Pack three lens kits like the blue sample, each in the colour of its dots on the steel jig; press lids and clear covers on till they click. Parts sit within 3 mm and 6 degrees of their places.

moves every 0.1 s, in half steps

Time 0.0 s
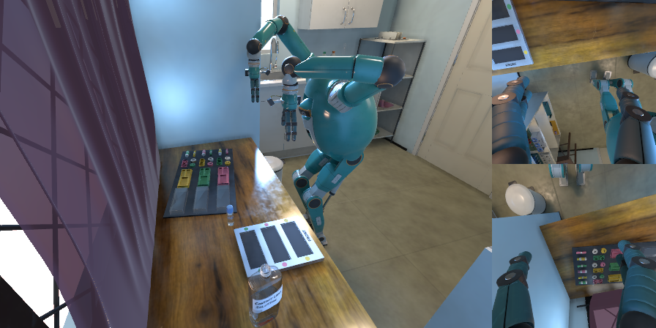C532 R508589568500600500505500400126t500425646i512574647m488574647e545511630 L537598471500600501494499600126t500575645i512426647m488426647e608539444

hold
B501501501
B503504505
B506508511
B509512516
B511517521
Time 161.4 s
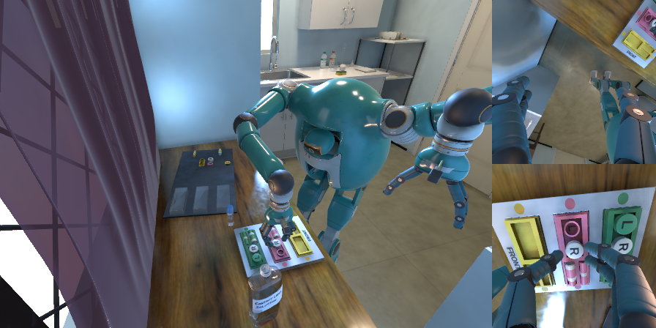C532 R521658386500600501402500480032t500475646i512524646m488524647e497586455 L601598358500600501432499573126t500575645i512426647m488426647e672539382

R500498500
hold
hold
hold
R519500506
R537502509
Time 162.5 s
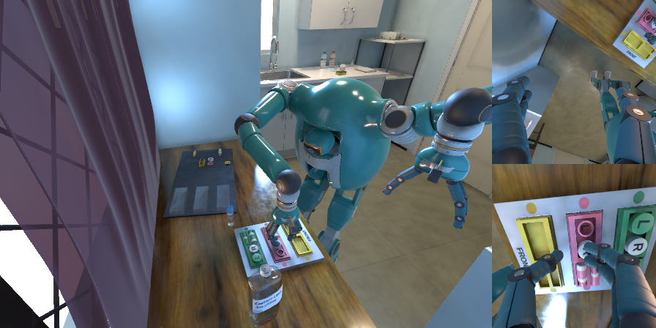C532 R526659387500600501402500480030t500475646i512522646m488522646e498586454 L601598358500600500432499573126t500575645i512426647m488426647e672539382

R501524501i500501501
R501506501i500502502
R500490500i500503502m500503502
R481488497i500503502m500503502
R466490494m500501501
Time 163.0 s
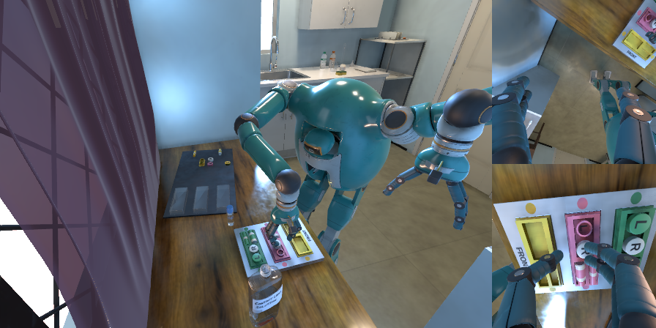C532 R525658387500600501402500480032t500475646i512524647m488524647e497586454 L601598357500600501432499573126t500575645i512426647m488426647e672539382

R473496495i500500499
R489500498i500499500
Ri500499500
Rm500499499
hold
hold
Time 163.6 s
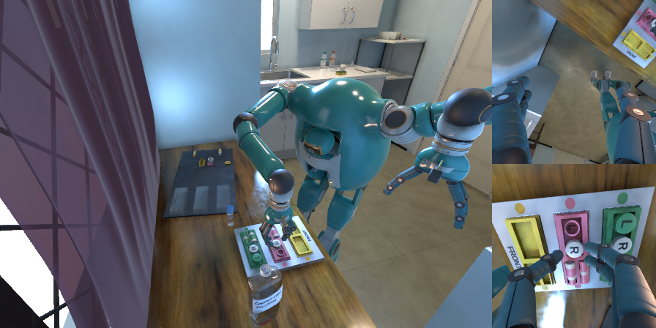C532 R521658386500600501402500480031t500475646i512524647m488523646e496586455 L601598358500600501432499573126t500575645i512426647m488426647e672539382

R492482512
R480466528t500504500i500495500m500496500
R462464558500502500500t500505500
R447470587t500501499i500498499m500500501
R435476603500504500500t500504499i500496499m500497500
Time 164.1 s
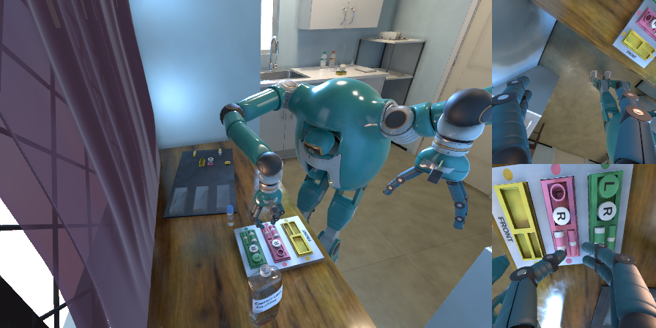C532 R512650401499600500402499481025t500478645i512520647m488521647e484580466 L601598358500600501432499573126t500575645i512426647m488426647e672539382

R433482609t500502500i500499500m500498500
R433486612501504499500t500503499i500497499m500497499
R432488610t500506498i500495498m500495498e443476610
R432492610503502500500t500500501i500501500m500499500
R433492609503504500500i500502501m500501501
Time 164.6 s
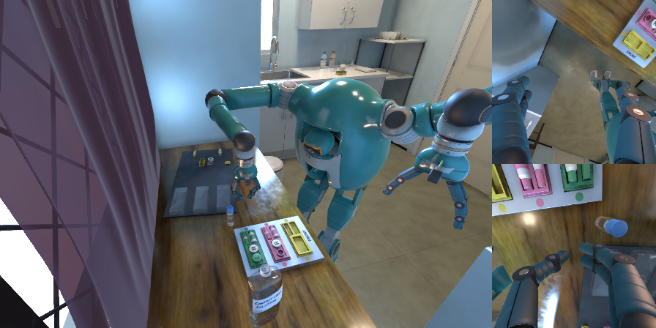C532 R493646431499600500401499484017t500483645i512517646m488517646e466574496 L601598358499600501432499573126t500575645i512426647m488426647e672539382

R433492609
R433496609501502499500
R433498609500504500500
R433498609e507472621
R433498609503502500500e517470614
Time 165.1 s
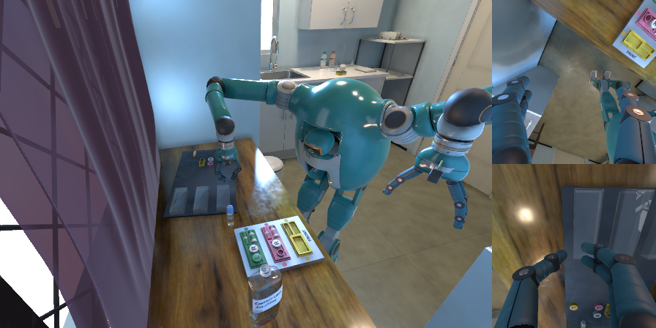C532 R474645461499600500401499487020t500481646i512518646m488518647e463569530 L601598358499600501432499573126t500575645i512426647m488426647e672539382

R433500609503504500500e525474608
R431502608e533474601
R433500609500502500500
R431500608500504500500
R433508609
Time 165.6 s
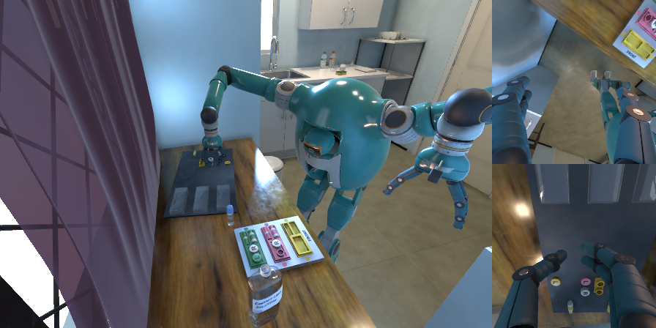C532 R455646492500600501401500490020t500481646i512518646m488518647e473561558 L601598358500600501432499573126t500575645i512426647m488426647e672539382

R431506608500502500500
R433508609500504500500
R433510609
R434514605501502501500
R443520591501502501500
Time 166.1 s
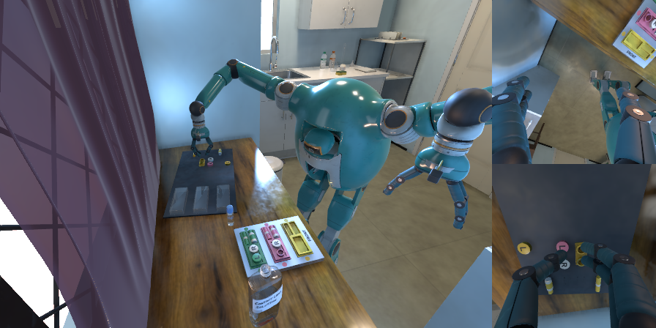C532 R438649521500600501400500492020t500481646i512518646m488518647e483556570 L601598358500600501432499573126t500575645i512426647m488426647e672539382

R455526572500502500500
R473526543500502500500
R490524515
R499518501
hold
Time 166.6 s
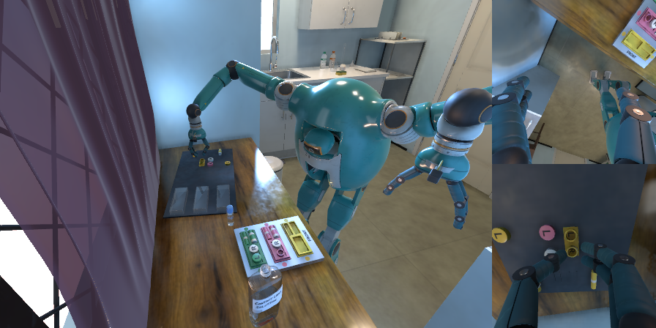C532 R433655529500600500400500493020t500481646i512518646m488518647e482557570 L601598358500600501432499573126t500575645i512426647m488426647e672539382

R500502500
hold
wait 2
R501510499
R501522499
R500530500
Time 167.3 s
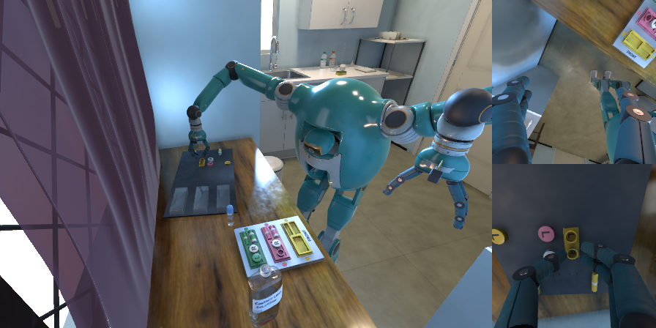C532 R433657529500600501400500493020t500481646i512518646m488518647e481558570 L601598358500600501432499573126t500575645i512426647m488426647e672539382

R500532503
R501534501
R500532500
R500522500
R500512500t500505500i500496500m500495500
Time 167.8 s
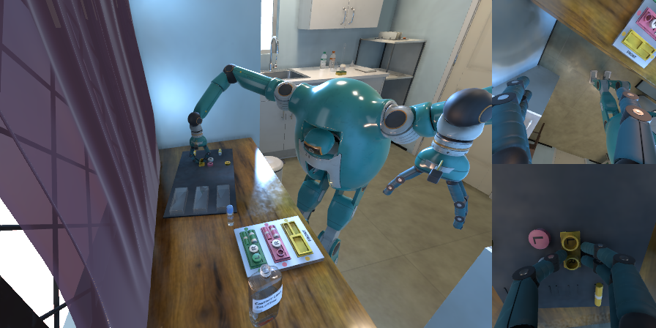C532 R433665529500600501400501493020t500481646i512518646m488518647e479562568 L601598358500600501432499573126t500575645i512426647m488426647e672539382

Rt500506500i500495500
Rt500506500m500494500
Rt500501500i500495500m500494500
Rt500503498i500499499m500498499
Rt500507497i500497499m500496498
Rt500512496i500495498m500494497
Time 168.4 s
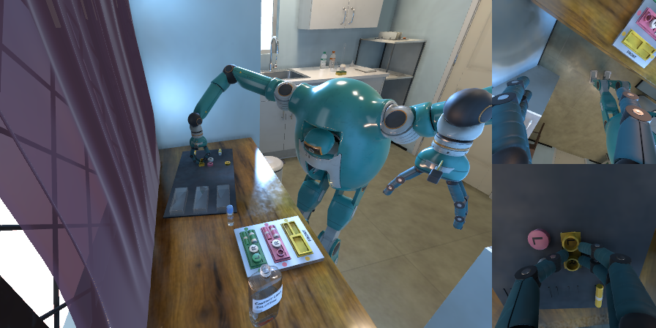C532 R433666529501600501400501493013t500483646i512514646m488514647e479562567 L601598358500600501432499573126t500575645i512426647m488426647e672539382

Rt500513496i500493498m500492497
R499498499
R499480499t500512495
R501460499i500493497
R515454484
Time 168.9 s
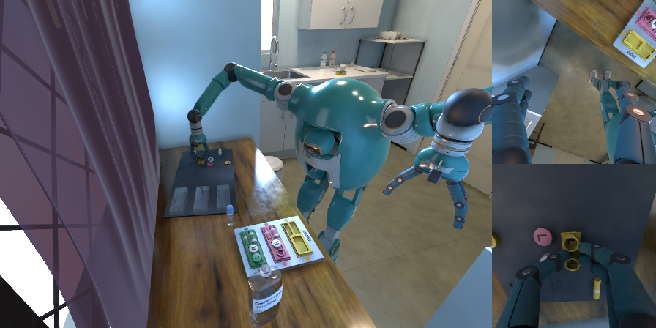C532 R433660529500600501400500493012t500484646i512514646m488514647e480560569 L601598358500600501432499573126t500575645i512426647m488426647e672539382

R528458463499498501500
R547468438
R563476417499498501500
R571482405499496501500
R573486402500496503500
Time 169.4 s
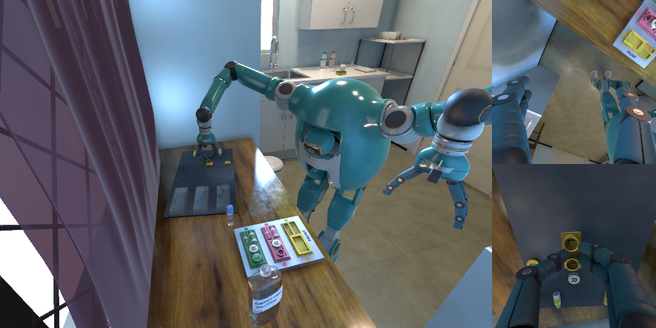C532 R448652508498600500400498491012t500484646i512514646m488514647e481558568 L601598358500600501432499573126t500575645i512426647m488426647e672539382

R576490402499498501500e471514461
R575492403499498501500
R572490401499496501500
R575494403497496500500
R573496402497496500500
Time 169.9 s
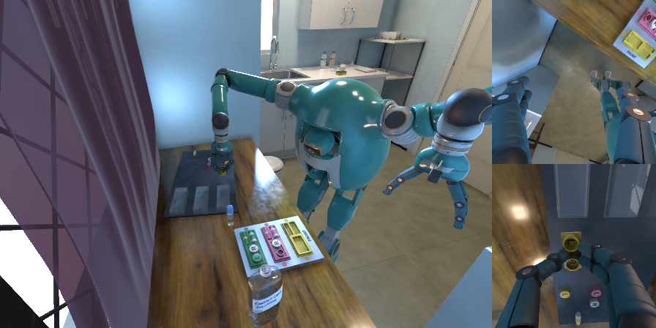C532 R469650481495600498401495488012t500484646i512514646m488514647e471564554 L601598358500600501432499573126t500575645i512426647m488426647e672539382

R573498402499496501500e460528409
R575498403499498501500e467526396
R575498403499498501500e475526387
R573498402497496503500
R575500403
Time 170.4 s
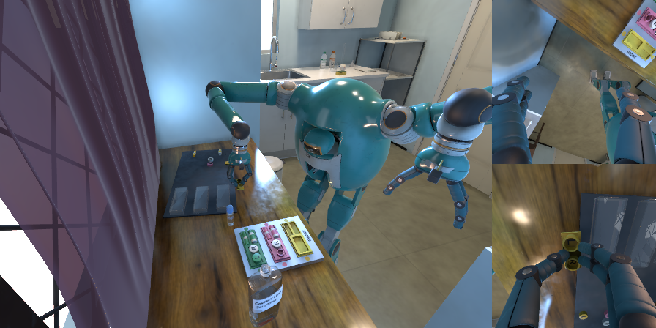C532 R489650453493600497401493485012t500484646i512514646m488514647e463572525 L601598358500600501432499573126t500575645i512426647m488426647e672539382

R573500402497496500500
R573502402496496502500
R573502402497496503500e527514377
R575502403499496501500
R575502403499496501500
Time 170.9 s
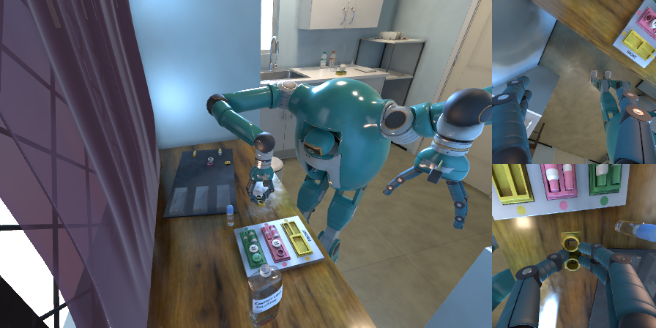C532 R510650426492600495402491482012t500484646i512514646m488514647e468578490 L601598358500600501432499573126t500575645i512426647m488426647e672539382

R574506405497496503500
R572508404
R573508402496496502500
R573510402496496502500
R574512405496496502500
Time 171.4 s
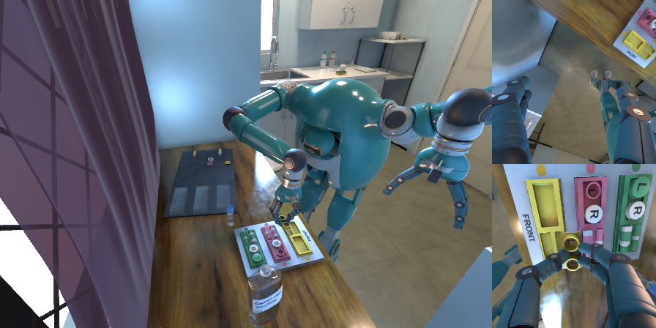C532 R530653399490599494403489479012t500484646i512514646m488514647e487582463 L601598358500600500432500573126t500575645i512426647m488426647e672539382

R566518414
R552522429496498502500
R531522456
R513520479497498500500
R504514493
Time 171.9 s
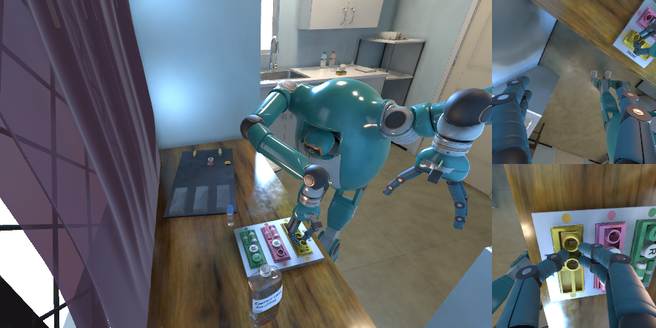C532 R541658386490599492403488477012t500484646i512514646m488514647e503586451 L601598358500600501432499573126t500575645i512426647m488426647e672539382

R501508499
hold
hold
hold
R501506499503500500500
R503514500
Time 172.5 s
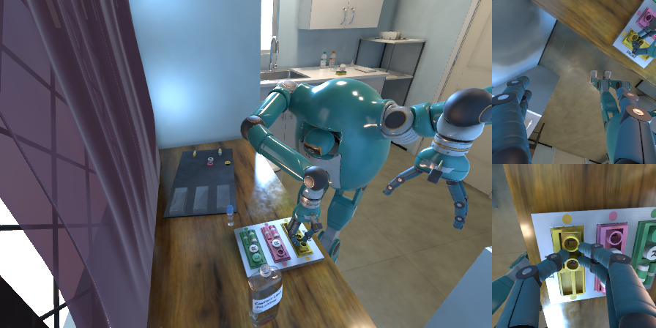C532 R541659386490599492403488477012t500484646i512514646m488514647e504587450 L601598358500600501432499573126t500575645i512426647m488426647e672539382

R504512504
R503504505503500497500
R500504503511500488500
R494504498517500481500
R496504496513500485500
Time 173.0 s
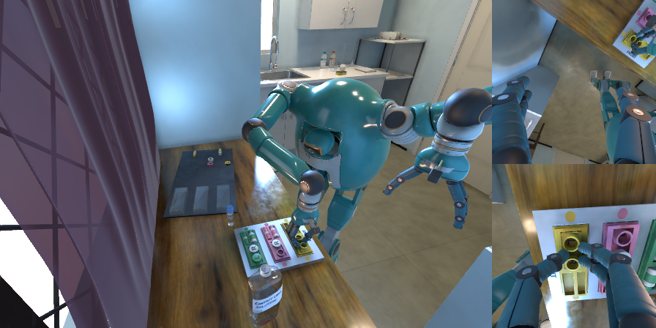C532 R541661387498600500403498477012t500484646i512514646m488514647e505590450 L601598358500600501432499573126t500575645i512426647m488426647e672539382

R497504497
R499504499
hold
hold
Ri500494498m500493497
Rt500508496i500496498m500496498
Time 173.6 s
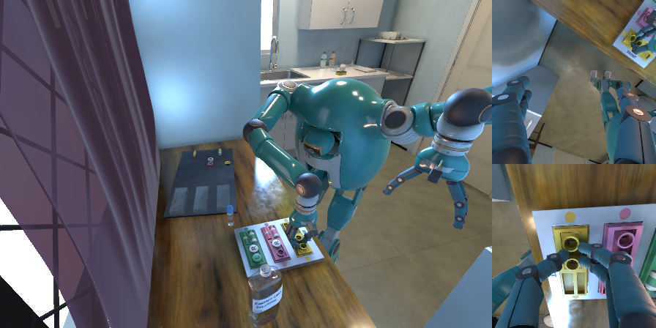C532 R541661386501600502403501477012t500484646i512514646m488513646e505590450 L601598358500600501432499573126t500575645i512426647m488426647e672539382

Rt500502498i500501499m500501499
Rt500497499i500504500m500504500
Rt500497500i500505501m500505501
Rt500497500
R500498500t500497501i500505502m500505502
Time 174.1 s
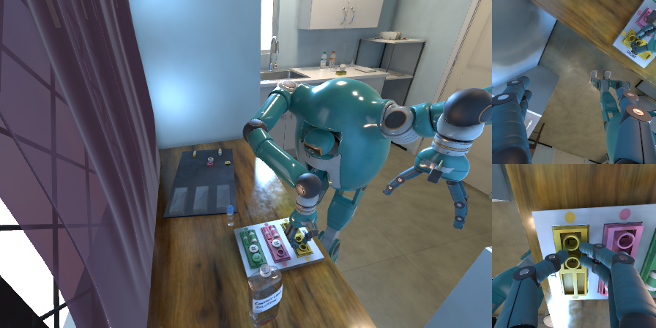C532 R541661386501600502403501477017t500482645i512516646m488516646e505590450 L601598358500600501432499573126t500575645i512426647m488426647e672539382

R499482501500504500500t500496501
R493466507500510500500t500498501m500504501
R478458531500526500500t500501500i500499500m500500499
R460462558500544500500t500497500i500503500m500503500
R442468580500558500500t500494500i500505500m500505500
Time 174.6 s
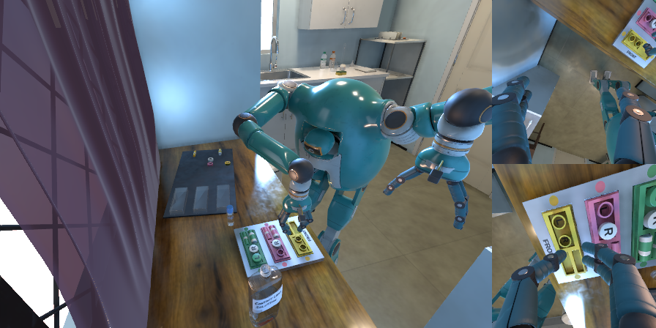C532 R534652395500600501400500502025t500479646i512520647m488521647e496586455 L601598358500600501432499573126t500575645i512426647m488426647e672539382

R434476596501566499500m500505500
R430482601501568499500t500497500
R430486601500568500500
R431488602501570501500
R431490602503570500500
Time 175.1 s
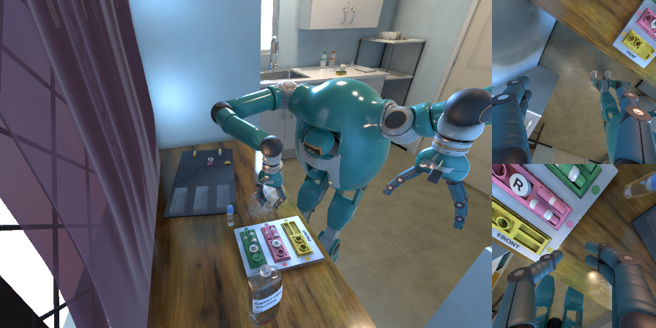C532 R515648422500600500422500562033t500474646i512524647m488525647e473583480 L601598358499600501432499573126t500575645i512426647m488426647e672539382

R430492601501570499500
R430494601501568499500e459482616
R430496601503568500500e469476619
R430496601503570500500
R430498601503570500500
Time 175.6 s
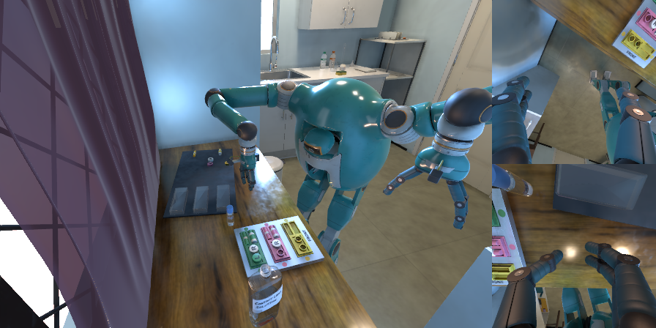C532 R496646451500600500477500597033t500474646i512524647m488525647e463578514 L601598358499600501432499573126t500575645i512426647m488426647e672539382

R431498602501568501500
R432498600500568500500
R431500599500568500500
R430500601501568501500
R430502601503568500500
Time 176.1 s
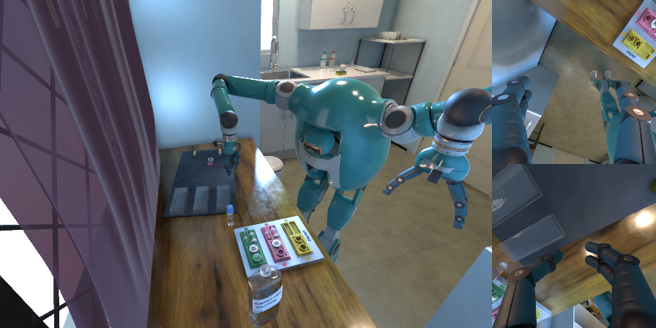C532 R478646476499600500535500594033t500474646i512524647m488525647e468569548 L601598358499600501432499573126t500575645i512426647m488426647e672539382

R430504601501568499500
R430504601500568500500
R430504601501568501500
R431508599501568501500
R431512599500568500500
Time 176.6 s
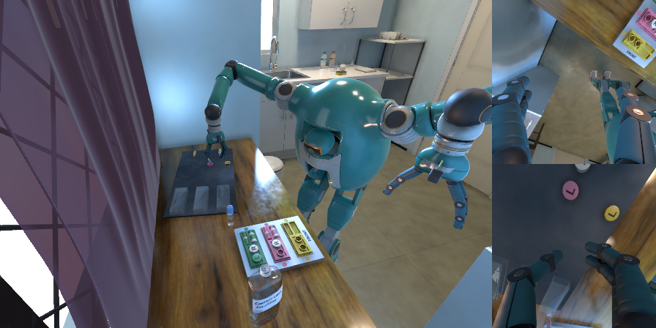C532 R457648507499600501588500547033t500474646i512524647m488525647e481557568 L601598358500600501432499573126t500575645i512426647m488426647e672539382

R434516596500566500500
R443520583500558500500
R456524565501546501500
R474526536501526501500
R492524512500510500500
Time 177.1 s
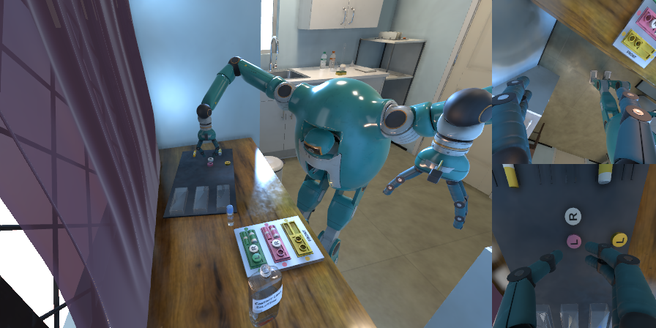C532 R446654524500600501600500508033t500474646i512524647m488525647e486554573 L601598358500600501432499573126t500575645i512426647m488426647e672539382

R499516501500504500500
hold
R500502500
hold
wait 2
R500510500
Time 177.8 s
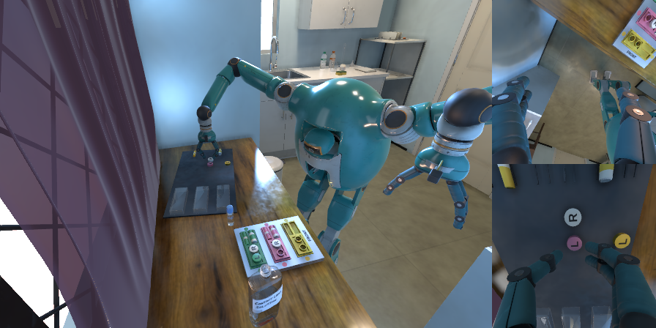C532 R446655524500600501600500507033t500474646i512524647m488525647e485555572 L601598358500600501432499573126t500575645i512426647m488426647e672539382

R500522500
R500532500
R501536499
R500536500
R500532500
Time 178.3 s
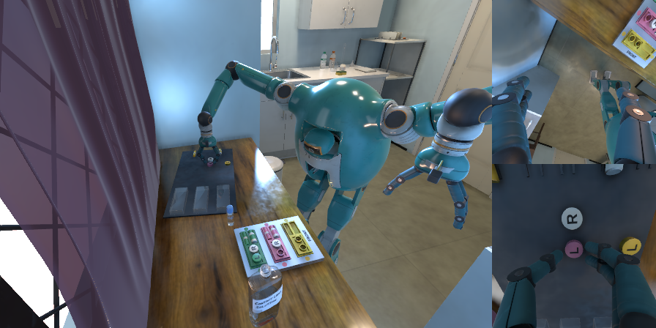C532 R446664524500600501600500507033t500474646i512524647m488525647e482559570 L601598358500600501432499573126t500575645i512426647m488426647e672539382

R500522500
R500510500t500505500i500494500m500495500
R500506500t500506500i500494500
Rt500506500m500494500
Rt500506500i500494500m500494500
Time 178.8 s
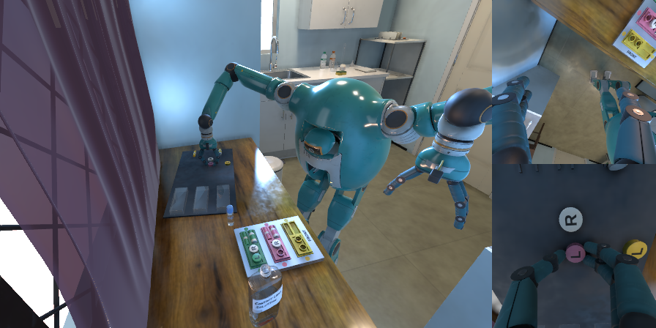C532 R446666524500600501600500506026t500479646i512523647m488521647e481560570 L601598358500600501432499573126t500575645i512426647m488426647e672539382

Rt500501500i500494500m500499500
Ri500493499
Rt500500499i500492499
hold
hold
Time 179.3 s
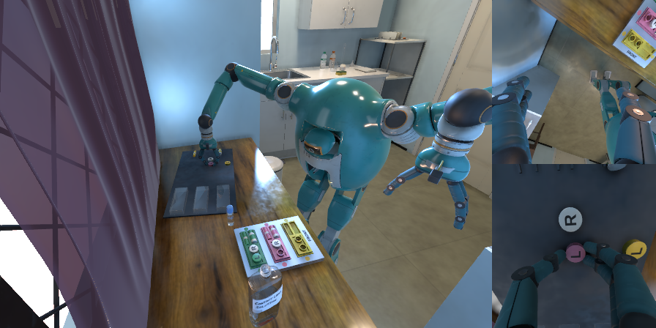C532 R446666524500600501600500506025t500479646i512522647m488521647e481560570 L601598358500600501432499573126t500575645i512426647m488426647e672539382

hold
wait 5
Rt500504499i500495499m500496499
Rt500508498i500492498m500493498
Rt500511496i500489497m500491497
R497502500t500509497
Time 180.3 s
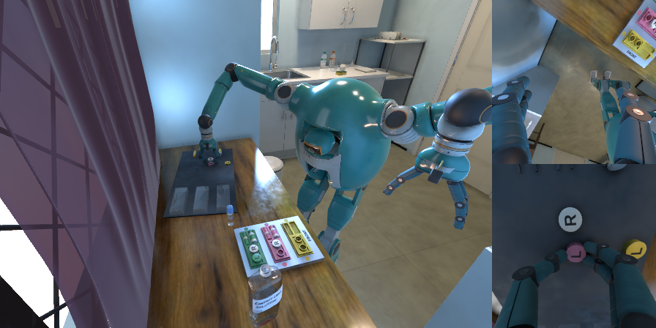C532 R446666524500600501600499506022t500482645i512522647m488520647e481560570 L601598358500600501432499573126t500575645i512426647m488426647e672539382

R497482500m500491497
R500460497
R508450485t500509497
R518454468497498500500
R532464437496496499500
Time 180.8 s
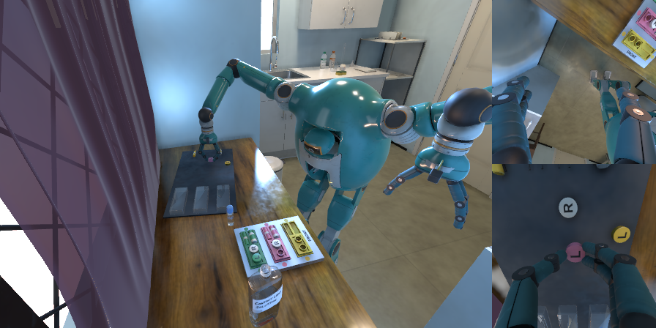C532 R449656519500600500600501507022t500481645i512520647m488519646e484556571 L601598358500600501432499573126t500575645i512426647m488426647e672539382

R547474411496496499500
R555480396496496499500
R557484393493496499500e467526462
R557488393493496499500
R556488392493496499500
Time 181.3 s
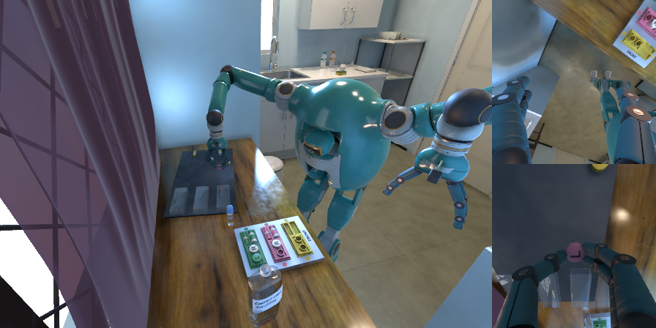C532 R463651490500600494599501511022t500481645i512520647m488519646e476562563 L601598358500600501432499573126t500575645i512426647m488426647e672539382

R557492393494498498500
R557494393494496498500
R557496393493496499500e462538413
R557496393493496499500e467534407
R559498392493496499500e474536397
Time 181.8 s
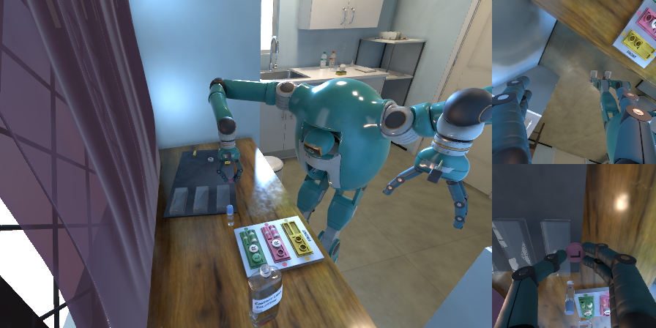C532 R479649460501599488599501514022t500481645i512520647m488519646e465573541 L601598358500600500432499573126t500575645i512426647m488426647e672539382

R559500392494496498500e481536392
R557500393496496499500e489534392
R556500392493496499500e499530390
R556500392493496499500e509526390
R557504393493496499500e516526391
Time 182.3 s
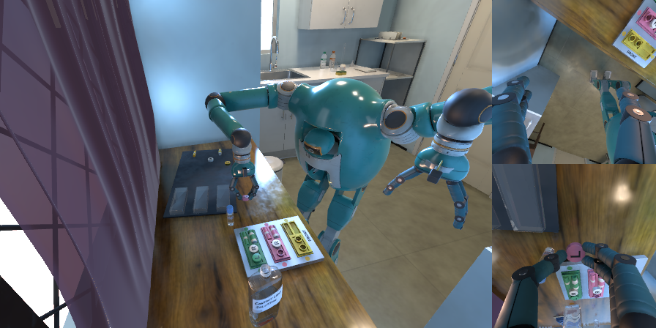C532 R495649429503599483598500518022t500481645i512520647m488519646e463582510 L601598358500600500432499573126t500575645i512426647m488426647e672539382

R557502393493496499500e525520394
R559506394493496499500
R556504392493496499500
R557508393493498499500
R557510393493498499500
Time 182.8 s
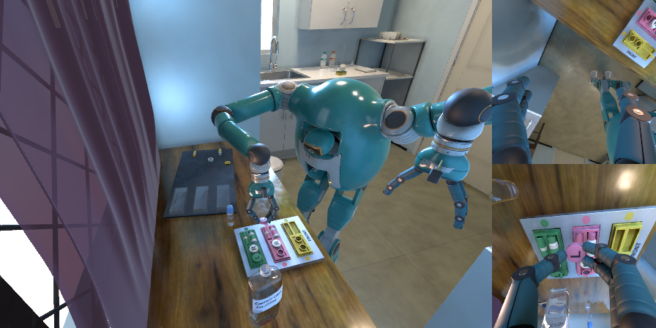C532 R511651400505598478598500521022t500481645i512520647m488519646e473587482 L601598358500600500432499573126t500575645i512426647m488426647e672539382

R556514395493496499500
R549518405493496499500
R541522421493496499500
R525524450
R511522478
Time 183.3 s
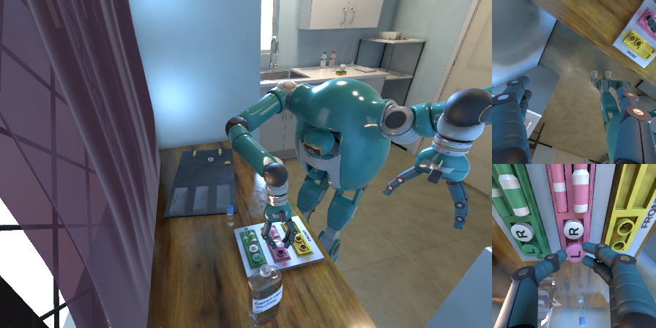C532 R522657379507597475597500524022t500481645i512520647m488519646e488592463 L601598357500600501432499573126t500575645i512426647m488426647e672539382

R501514493
R499508499
hold
R500502500
hold
hold
